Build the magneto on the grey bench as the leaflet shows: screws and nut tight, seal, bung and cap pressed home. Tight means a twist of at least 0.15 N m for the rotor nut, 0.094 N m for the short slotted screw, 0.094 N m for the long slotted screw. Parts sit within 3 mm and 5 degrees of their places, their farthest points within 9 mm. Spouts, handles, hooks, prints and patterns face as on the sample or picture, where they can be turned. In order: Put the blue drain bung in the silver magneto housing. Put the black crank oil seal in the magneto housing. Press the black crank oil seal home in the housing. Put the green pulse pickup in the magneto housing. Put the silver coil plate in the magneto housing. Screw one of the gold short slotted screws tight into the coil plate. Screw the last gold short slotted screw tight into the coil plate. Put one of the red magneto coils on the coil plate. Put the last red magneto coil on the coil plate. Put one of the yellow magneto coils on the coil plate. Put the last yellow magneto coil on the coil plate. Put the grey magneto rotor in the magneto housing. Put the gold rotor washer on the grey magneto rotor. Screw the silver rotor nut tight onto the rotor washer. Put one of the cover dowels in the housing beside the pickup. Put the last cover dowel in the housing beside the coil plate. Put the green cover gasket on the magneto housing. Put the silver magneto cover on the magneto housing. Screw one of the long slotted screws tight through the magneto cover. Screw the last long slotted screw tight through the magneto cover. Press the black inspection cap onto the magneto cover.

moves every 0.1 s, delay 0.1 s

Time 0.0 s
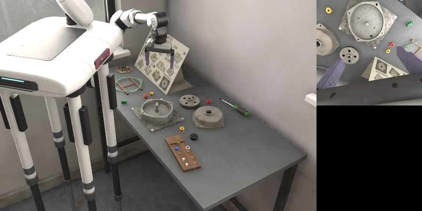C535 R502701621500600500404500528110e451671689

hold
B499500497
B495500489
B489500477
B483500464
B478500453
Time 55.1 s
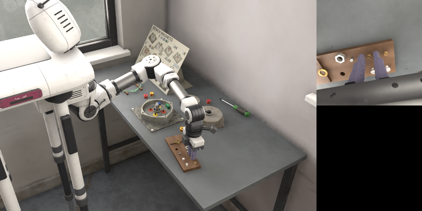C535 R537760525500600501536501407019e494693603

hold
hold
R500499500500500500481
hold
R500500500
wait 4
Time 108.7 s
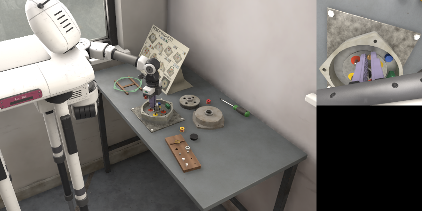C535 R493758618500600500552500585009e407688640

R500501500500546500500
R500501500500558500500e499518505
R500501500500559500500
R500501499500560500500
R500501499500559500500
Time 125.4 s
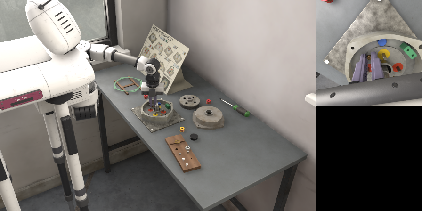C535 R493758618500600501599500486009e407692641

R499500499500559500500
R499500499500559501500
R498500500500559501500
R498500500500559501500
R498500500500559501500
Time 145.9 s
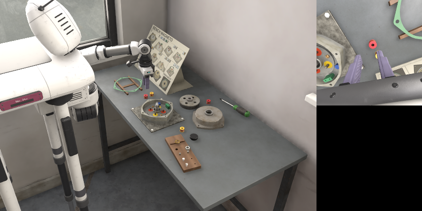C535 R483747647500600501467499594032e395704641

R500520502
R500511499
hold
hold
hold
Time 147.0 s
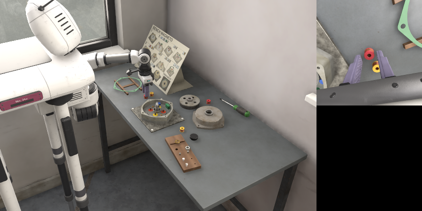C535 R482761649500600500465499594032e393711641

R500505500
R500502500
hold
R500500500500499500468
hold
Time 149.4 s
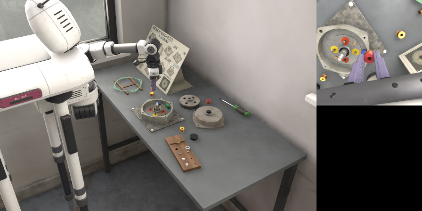C535 R495737627500600501489499599021e409697643

R524504459500513500500
R519511466500511500500
R514519476499508500500
R507524487
R503524495
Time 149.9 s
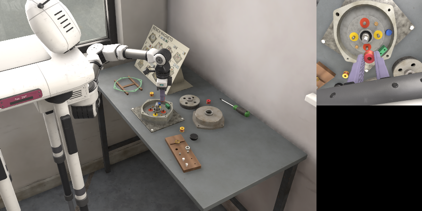C535 R506742608500600501510499599021e425697643

R500520500500500500500
R500515500
R500508500
hold
hold
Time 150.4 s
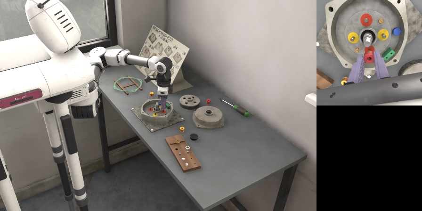C535 R507751607500600500511500599021e426702644

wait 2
R499501501
R499502502
R499505501
R500507500
R500509500
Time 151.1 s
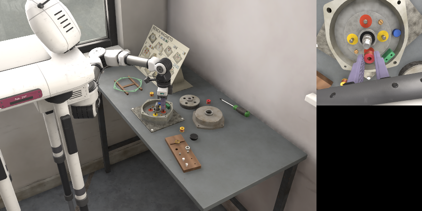C535 R506752607500600500511500599021e425702644

R500509500
R500509500
R500507500
R500504500
hold
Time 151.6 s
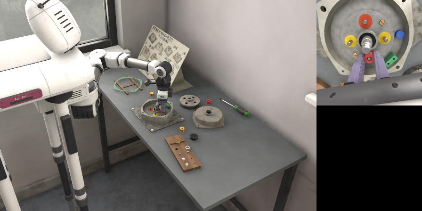C535 R506756607500600500511500599021e425705644

hold
R500501500500501500510
R500501500500501500506
hold
hold
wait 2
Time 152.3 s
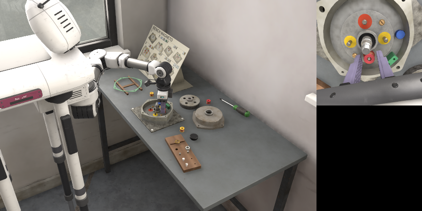C535 R506757607500600501512499599028e425705644

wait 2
R500493500
R500484500
R500472500
R502465501500499500500
R515466508500496499500
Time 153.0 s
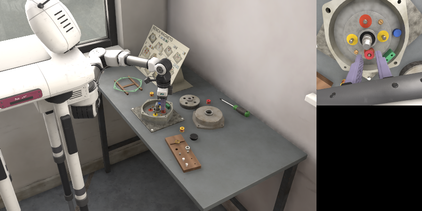C535 R506751607500600500512500599027e425702644

R529473515500493499505
R541484520500490500500
R547493523501488500500
R550499524501488500500
R550501524501488500500
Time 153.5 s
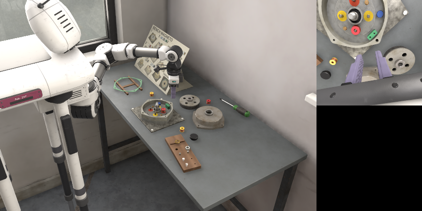C535 R521739614500600500498500600031e437695641

R550501524500488499500
R550500525501488499500
R550500525501488499500
R549501524501488499500
R546504523501488499500
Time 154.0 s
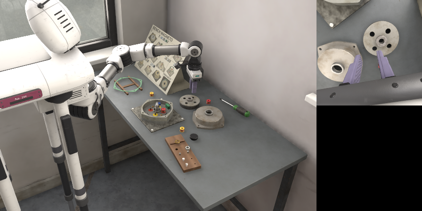C535 R547739626500600500477500597032e459695634

R541508521501490499500
R532516517501492499500
R523523512501494499500
R514530508
R508531504501499500500
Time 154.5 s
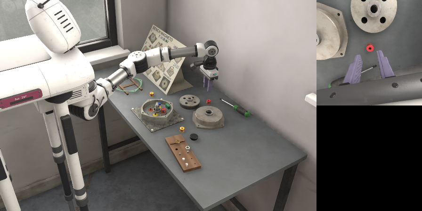C535 R565744635500600500461500592032e477698623

R503527502
R501519500
R500510500
hold
hold
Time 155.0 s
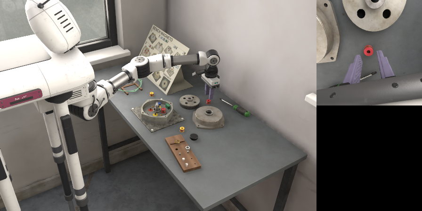C535 R567756636500600501461499592032e479704623

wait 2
R500505500
R499510499
R499513499500499500500
R500513499
R500512500
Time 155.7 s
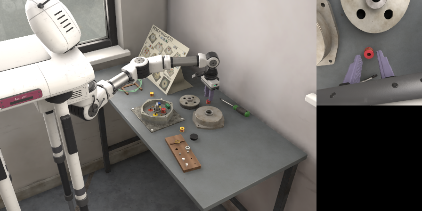C535 R567759636500600501460499592032e478706623

R500510500
R500505500
R500502500
hold
R500500500500500500468
hold
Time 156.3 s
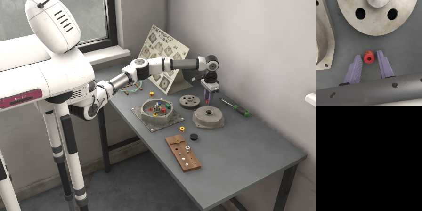C535 R567763636500600501460499592032e478708624

hold
hold
hold
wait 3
R500495500
R500488500
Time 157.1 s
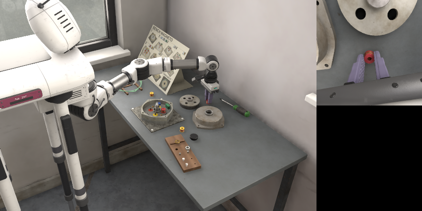C535 R567763636500600501460499592021e478708624

R500474500
R499461500
R493452497500502500500
R484450494499503500500
R468462490499506500500
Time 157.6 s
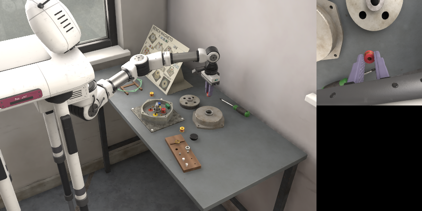C535 R566749635500600501461499592021e478700623

R455477486499508501500
R446491482500510501500
R444497481499511501500
R442501480499511501500
R443502481499511501500
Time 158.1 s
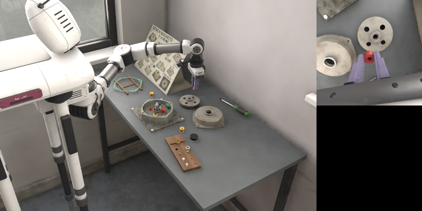C535 R544737628501600501475499597021e456693635

R443502480499511501500
R443501480499511501500
R443501481499511501500
R443501481499511501500
R445502481499511501500
